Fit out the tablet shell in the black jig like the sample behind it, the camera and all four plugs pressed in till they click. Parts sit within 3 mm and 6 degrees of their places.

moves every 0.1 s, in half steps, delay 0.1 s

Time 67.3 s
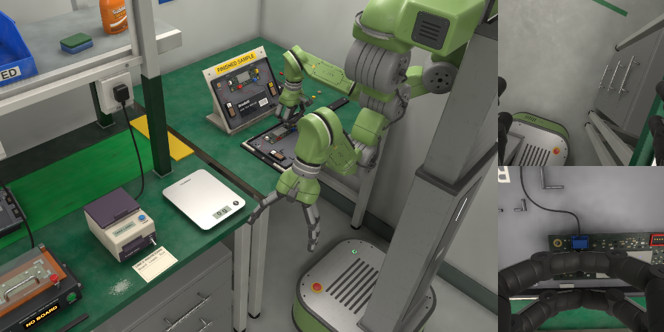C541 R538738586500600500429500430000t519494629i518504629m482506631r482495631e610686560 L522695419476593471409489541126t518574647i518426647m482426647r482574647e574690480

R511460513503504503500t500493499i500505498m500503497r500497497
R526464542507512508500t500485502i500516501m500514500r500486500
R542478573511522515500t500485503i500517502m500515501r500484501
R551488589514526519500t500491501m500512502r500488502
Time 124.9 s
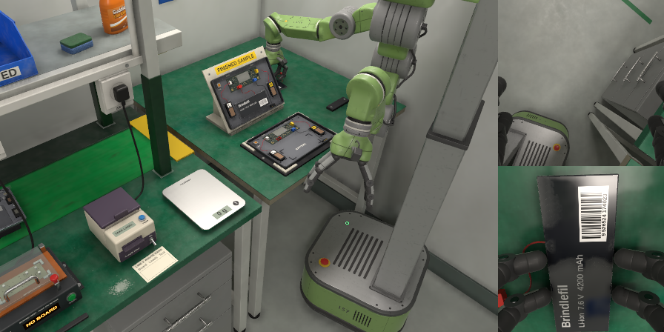C541 R524746673500600500420500440054t518465634i518535634m482535634r482465634e585661631 L555684440483593466402489517126t518574647i518426647m482426647r482574647e590679511

hold
Rt500500501
Rt500501499i500497497m500497496
Ri500494497m500495496
Rt500501500i500499500m500499500
Rt500504499i500496500m500496501r500507498
Rt500505499i500495500r500508498
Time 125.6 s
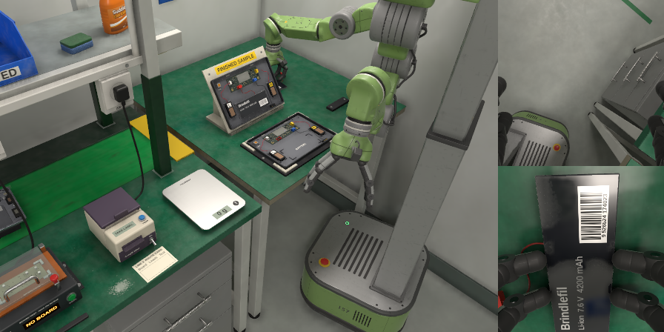C541 R524746673500600501420500440051t518466633i518533632m482533632r482466634e585661631 L555684440483593466402489517126t518574647i518426647m482426647r482574647e590679511

Rm500495500
hold
Rr500504499
Rt500503499i500495499m500495499r500505499
R504494499t500504498i500494498m500495498r500505498
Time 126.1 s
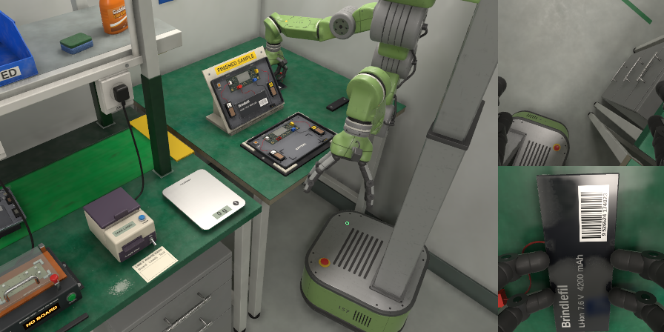C541 R524746673500600501420500440048t518468633i518531632m482531633r482468633e585661631 L555684440483593466402489517126t518574647i518426647m482426647r482574647e590679511

R504484499m500494498r500507498
R502470499t500506498i500492497m500493497r500508497
R502464499i500491497m500492497
R501474497t500507498m500491497r500509497
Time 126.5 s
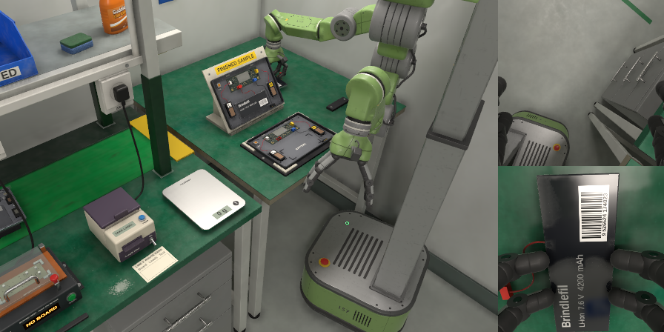C541 R524741673500600500420500440048t518468633i518531632m482531633r482468633e587662630 L555684440483593466402489517126t518574647i518426647m482426647r482574647e590679511

R501488497i500489496m500490496r500510496
Rt500508497i500488495m500489496r500511496
Rt500509497i500487495m500488496r500512496
Rm500487495r500513495
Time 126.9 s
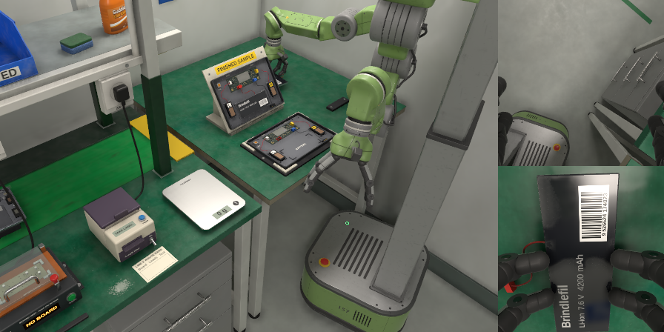C541 R524740673500600500420500440048t518468633i518531632m482531632r482468633e587662630 L555684440483593466402489517126t518574647i518426647m482426647r482574647e590679511

hold
hold
R502470499
R502442499
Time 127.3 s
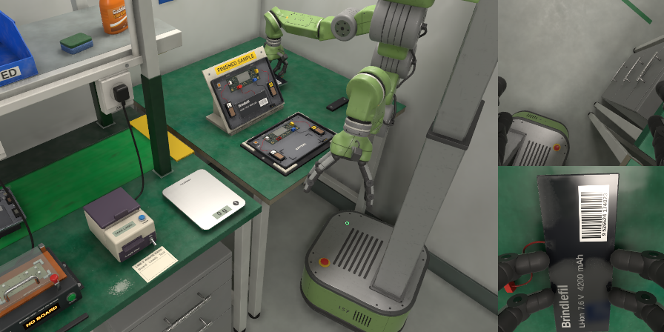C541 R524738673500600500420500440048t518468633i518531632m482531632r482468633e587662630 L555684440483593466402489517126t518574647i518426647m482426647r482574647e590679511

R503418501500492500500
R502408508498484501500
R501422537498472501500
R506448559499462498500
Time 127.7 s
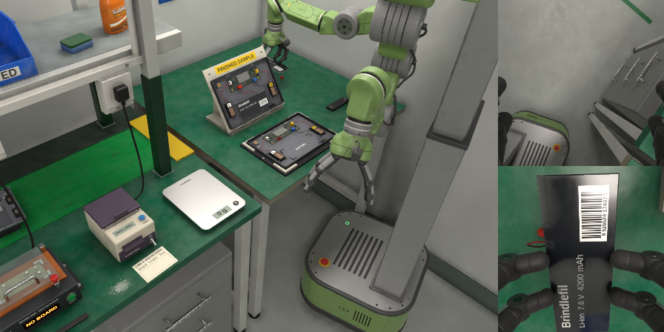C541 R524721676499600500427499431048t518468633i518531632m482531632r482468633e587657631 L555684440483593466402489517126t518574647i518426647m482426647r482574647e590679511

R534474521499460498500
R566490465500462500500
R584498426500464500500
R584496415500466500500
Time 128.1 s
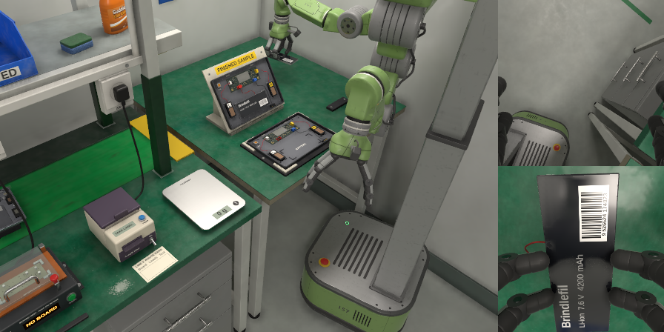C541 R532718675499600500447499415048t518468633i518531632m482531632r482468633e592659630 L554684440483592466402489518126t518574647i518426647m482426647r482574647e590679511

R583498411500468500500
R578500413499468498500
R568500408499468498500
R555500401497468499500
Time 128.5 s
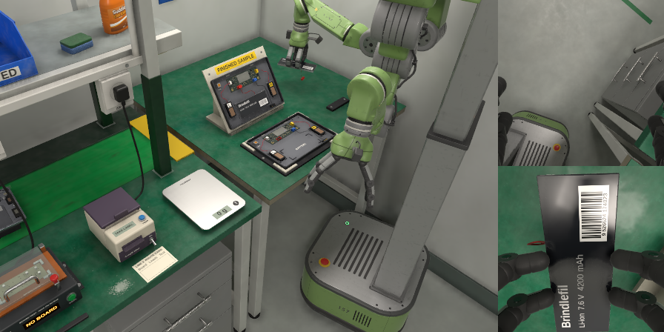C541 R551718654499600501471500404048t518468633i518531632m482531632r482468633e614670612 L555684440483593466402489517126t518574647i518426647m482426647r482574647e590679511

R542500393497468499500
R529498386499468498500
R520498383499468498500
R510498384497466499500
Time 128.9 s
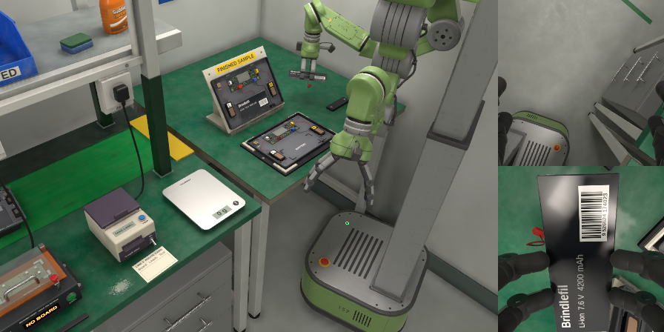C541 R557718632499600501495500400048t518468633i518531632m482531632r482468633e626672600 L555684440483593466402489517126t518574647i518426647m482426647r482574647e590679511

R496500386497466499500
R484502388498468501500
R470504390498468501500
R460502391498468501500
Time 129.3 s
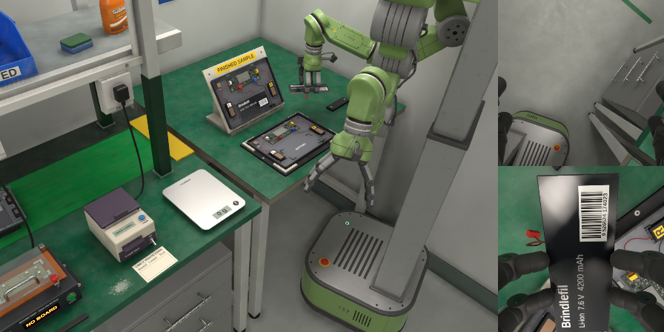C541 R555718611499600500516500401048t518468633i518531632m482531632r482468633e629672597 L555684440483593466402489517126t518574647i518426647m482426647r482574647e590679511

R456502392498468501500
R456502392498468501500
R454502393498468501500
R456502392496468501500
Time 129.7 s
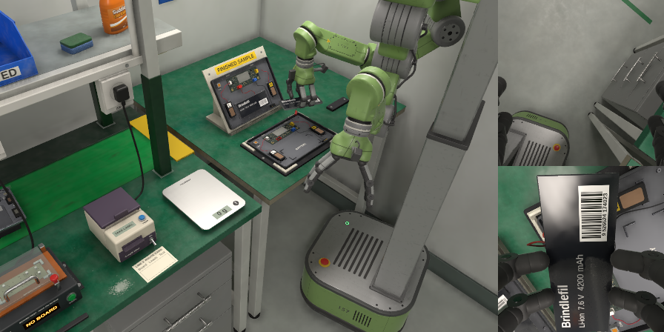C541 R544719586500600500542500409048t518468633i518531632m482531632r482468633e619672593 L555684440483593466402489517126t518574647i518426647m482426647r482574647e590679511

R456502394496468501500
R455500397499468503500
R455500397499470503500
R461502403499472503500
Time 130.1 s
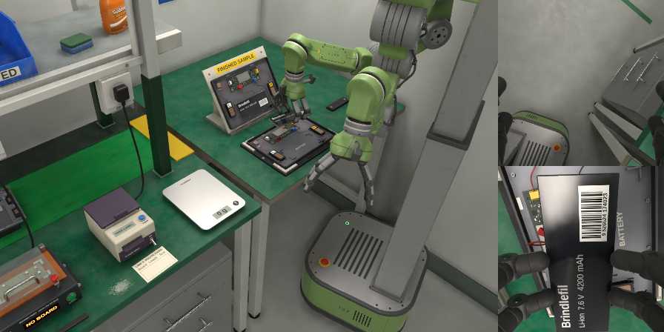C541 R535720566500600500560500420048t518468633i518531632m482531632r482468633e610671588 L555684440483593466402489517126t518574647i518426647m482426647r482574647e590679511

R480516429499478503500
R500528460498486501500
R525534486496494501500
R540530500
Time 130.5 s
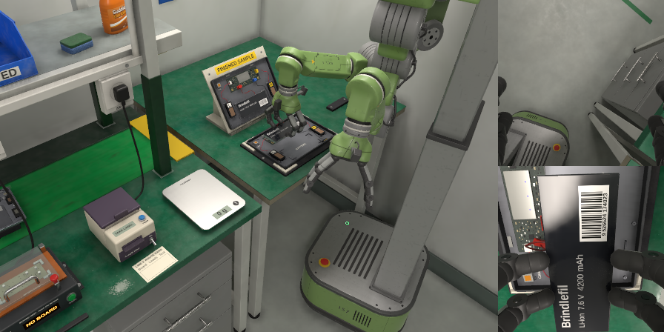C541 R532725554500600499570499429048t518468633i518531632m482531632r482468633e603670582 L554684439483593466402489517126t518574647i518426647m482426647r482574647e590679511

R550528505
R550524507
R549526508
R543528510
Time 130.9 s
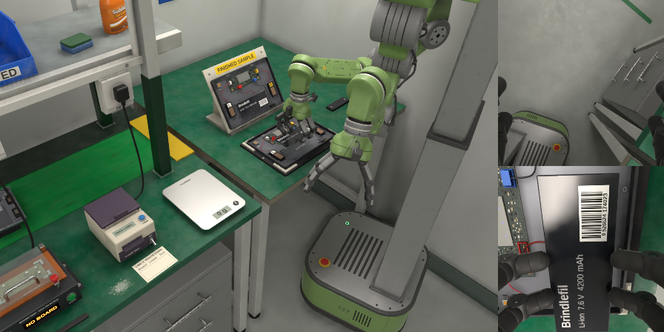C541 R543732555499600498570499429048t518468633i518531632m482531632r482468633e614676585 L555684440483593466402489517126t518574647i518426647m482426647r482574647e590679511

R530532516
R517532520
R509520516
hold
